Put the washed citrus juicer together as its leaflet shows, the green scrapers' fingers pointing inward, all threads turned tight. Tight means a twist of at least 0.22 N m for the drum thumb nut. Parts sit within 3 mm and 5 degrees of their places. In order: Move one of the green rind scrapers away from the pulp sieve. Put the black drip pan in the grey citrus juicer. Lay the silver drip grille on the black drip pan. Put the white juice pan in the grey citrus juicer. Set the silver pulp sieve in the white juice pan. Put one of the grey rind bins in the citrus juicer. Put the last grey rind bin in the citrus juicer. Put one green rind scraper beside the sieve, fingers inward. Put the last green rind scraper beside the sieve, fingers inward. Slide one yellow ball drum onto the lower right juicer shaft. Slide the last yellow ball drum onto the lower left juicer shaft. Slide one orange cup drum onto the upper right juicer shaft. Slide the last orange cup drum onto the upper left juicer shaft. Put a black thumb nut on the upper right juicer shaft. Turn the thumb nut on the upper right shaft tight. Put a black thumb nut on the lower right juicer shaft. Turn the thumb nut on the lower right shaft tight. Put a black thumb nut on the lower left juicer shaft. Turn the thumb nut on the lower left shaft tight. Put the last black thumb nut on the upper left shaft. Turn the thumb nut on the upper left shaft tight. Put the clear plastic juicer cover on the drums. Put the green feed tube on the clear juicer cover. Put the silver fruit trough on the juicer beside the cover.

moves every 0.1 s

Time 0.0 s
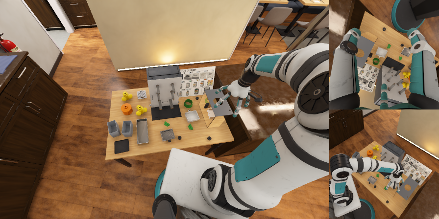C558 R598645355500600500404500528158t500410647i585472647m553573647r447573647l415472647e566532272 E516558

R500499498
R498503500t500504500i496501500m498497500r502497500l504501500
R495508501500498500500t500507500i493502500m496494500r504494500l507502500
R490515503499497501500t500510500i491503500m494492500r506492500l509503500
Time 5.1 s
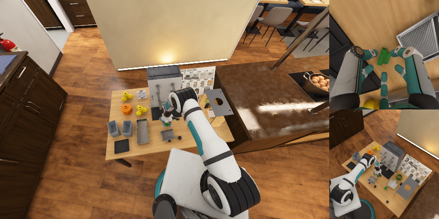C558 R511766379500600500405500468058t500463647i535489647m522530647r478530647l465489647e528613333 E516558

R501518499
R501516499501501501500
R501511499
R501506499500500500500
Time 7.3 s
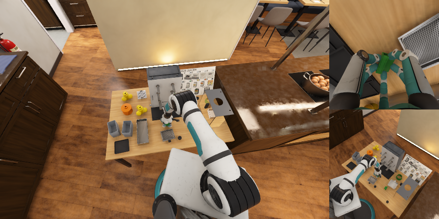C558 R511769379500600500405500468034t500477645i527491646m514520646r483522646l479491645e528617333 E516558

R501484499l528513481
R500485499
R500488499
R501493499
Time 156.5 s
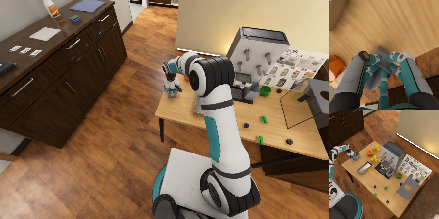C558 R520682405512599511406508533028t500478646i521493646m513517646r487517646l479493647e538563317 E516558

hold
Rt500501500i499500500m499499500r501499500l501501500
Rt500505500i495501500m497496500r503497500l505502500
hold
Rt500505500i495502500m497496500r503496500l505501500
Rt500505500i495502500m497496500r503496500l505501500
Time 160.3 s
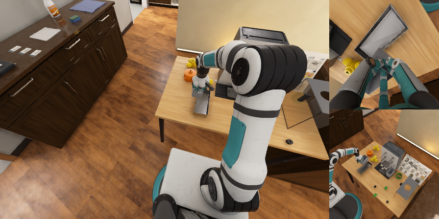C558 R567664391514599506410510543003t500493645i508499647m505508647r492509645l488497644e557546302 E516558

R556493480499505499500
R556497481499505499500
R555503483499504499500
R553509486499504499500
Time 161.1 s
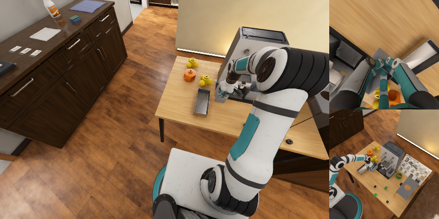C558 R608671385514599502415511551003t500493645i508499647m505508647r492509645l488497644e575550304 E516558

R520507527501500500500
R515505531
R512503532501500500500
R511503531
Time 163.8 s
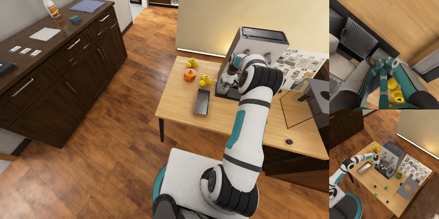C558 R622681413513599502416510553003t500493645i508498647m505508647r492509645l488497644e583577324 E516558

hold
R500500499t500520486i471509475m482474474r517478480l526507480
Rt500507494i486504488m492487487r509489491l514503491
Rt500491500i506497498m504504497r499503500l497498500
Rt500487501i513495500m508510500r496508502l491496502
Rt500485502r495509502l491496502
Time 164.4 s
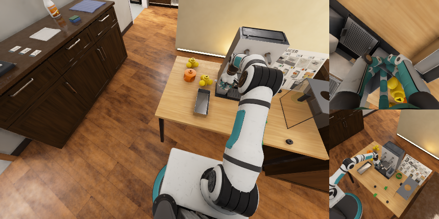C558 R621681413513599502416510553017t500483646i515495646m509513645r489513645l483495645e583577324 E516558

Rt500487502r496509502l491496502
Rt500496501r498505501l497499501
Rt500501500r499503501
hold
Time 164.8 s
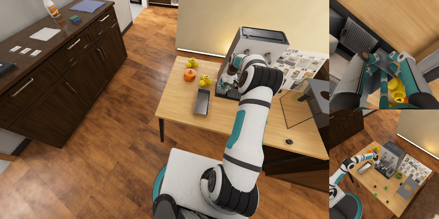C558 R621681413513599502416510553029t500477647i521493647m513518647r486519647l478493647e583577324 E516558

Rl501500500
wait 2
R500496499r501500500
R500492499
R500488497r501499500
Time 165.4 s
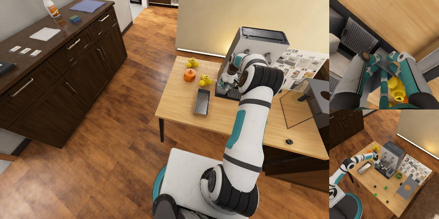C558 R621680413513599502416510553029t500478647i521493647m513518647r487519647l479493647e583576324 E516558

R499486494
R497484489
R495484483
R493486478
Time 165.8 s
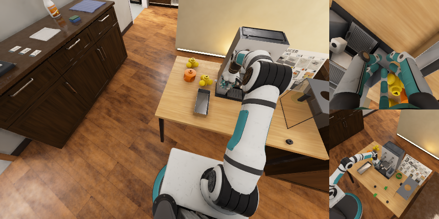C558 R620673409513599502416510553029t500478647i521493647m513518647r487519647l479493647e582569319 E516558

R492490475
R493493477
R495496483
R498498490
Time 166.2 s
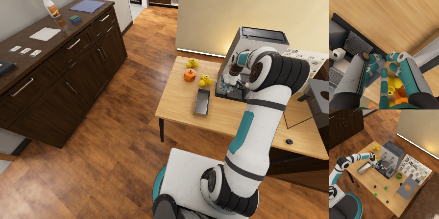C558 R617670400513599502416510553028t500478647i521493647m513518647r487519647l479493647e579560313 E516558

hold
R500499499
hold
hold
hold
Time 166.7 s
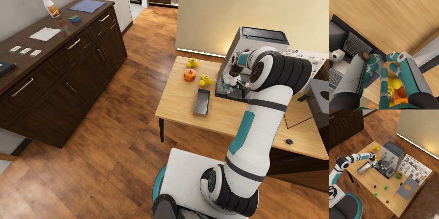C558 R617670399513599502416510553028t500478647i521493647m513518647r487519647l479493647e579559313 E516558

B498501500
B491503500
B481505500
B471508500
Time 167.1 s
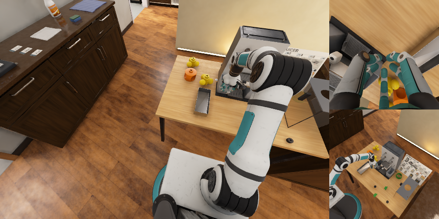C558 R616671399513599502416510553028t500478647i521493647m513518647r487519647l479493647e579559312 E516558

B462511500
B455513500
B448515500
B443516500
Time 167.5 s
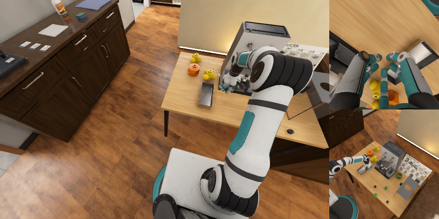C558 R616670399513599502416510553028t500478647i521493647m513518647r487519647l479493647e579559312 E516558

B439517500
B437518501
B437518501
B438518500
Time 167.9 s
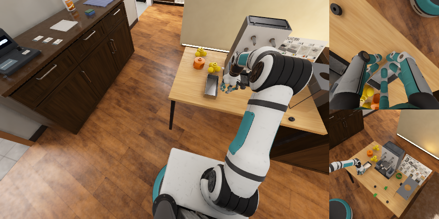C558 R617670399513599502416510553028t500478647i521493647m513518647r487519647l479493647e579559313 E516558

B440518500
B444516500
B450514500
B457512500
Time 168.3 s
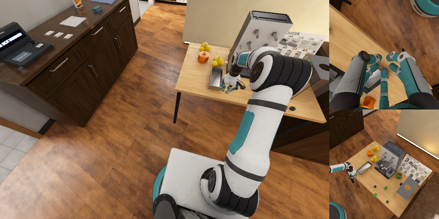C558 R617670400513599502416510553028t500478647i521493647m513518647r487519647l479493647e578560311 E516558

B465510500
B474508500
B484505500
B493502500
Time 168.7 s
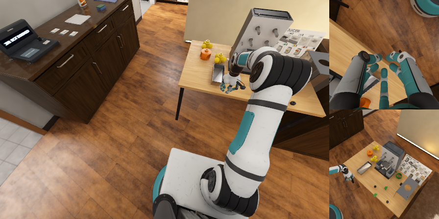C558 R617670400514599502416510553028t500478647i521493647m513518647r487519647l479493647e580560314 E516558

hold
hold
hold
hold
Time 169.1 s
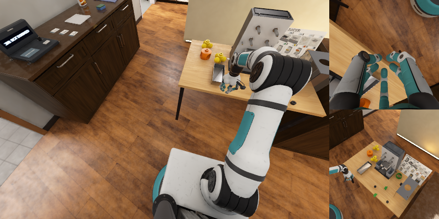C558 R617670399513599502416510553028t500478647i521493647m513518647r487519647l479493647e579560313 E516558

hold
hold
hold
R510504498503498498500t500497500i503499500m502503500r498502500l498499500
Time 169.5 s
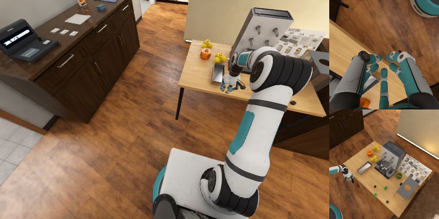C558 R617670399514599503415510552029t500478647i521493647m513518647r487519647l479493647e579559313 E516558

R522509498506495495500t500494500i506498500m504505500r496505500l494498500
R535514497510492492500t500491500i509497500m506508500r495507500l491497500
R545519496513490490500t500490500i510497500m506509500r494508500l490497500
R553522494515488488500
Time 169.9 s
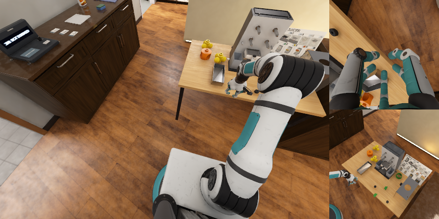C558 R634678399525595521411514543048t500468647i530490647m519526647r481526647l470490647e584559311 E516558

R558524493517486487500m503504500
R559524491518485486500i502499500
R558522490518485485500
R555520489518486486500
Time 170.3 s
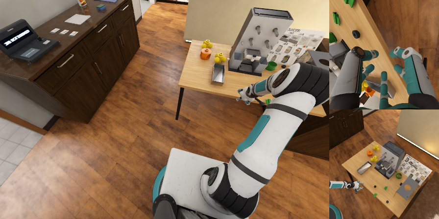C558 R660688397535579551407524527054t500465647i533489647m521528647r480528647l467489647e596563308 E516558

R554518489519486486500
R556516487520487485500
R554517485520487485500
R550516482521487485500
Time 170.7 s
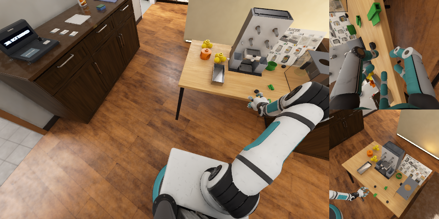C558 R683695392536553577409538517054t500465647i533489647m521528647r480528647l467489647e614577304 E516558

R547516479522488485500
R542515478522490484500
R537514477521492485500
R529512478519493486500
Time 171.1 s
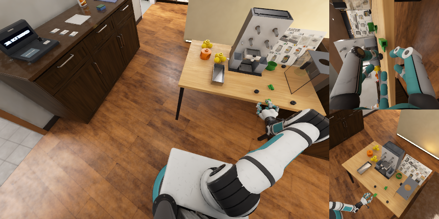C558 R699701384532522592415551517054t500465647i533489647m521528647r480528647l467489647e631602296 E516558

R520510481516494488500
R512507486512497492500
R507504490508499494500
R503501495505499497500
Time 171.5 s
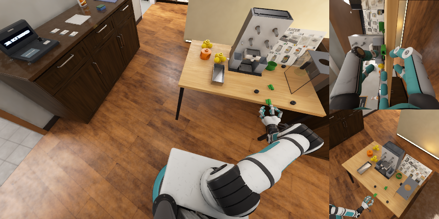C558 R706704378527500596422559522054t500465647i533489647m521528647r480528647l467489647e636620291 E516558

hold
hold
hold
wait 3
R498498500
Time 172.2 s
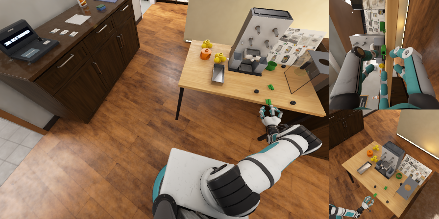C558 R706704378527499596422558523054t500465647i533489647m521528647r480528647l467489647e636622290 E516558

hold
hold
hold
R500499504500500499500
R502498509
